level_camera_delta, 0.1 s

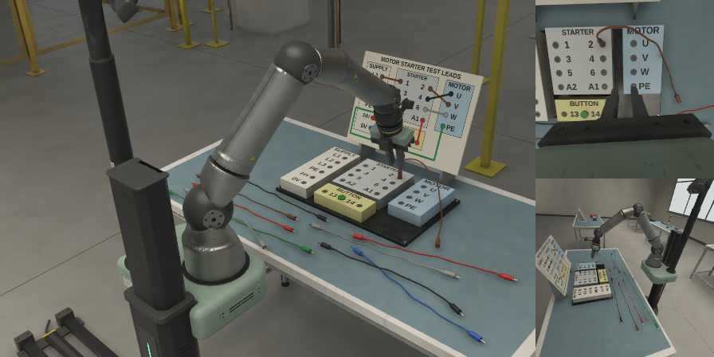R 302 871 1580, 19 96 22, 76 0 -65, 20. Base. Camera 1888, -3 49 87, 100 7 0

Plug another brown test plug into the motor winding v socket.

R527507470487490511500 B500500500
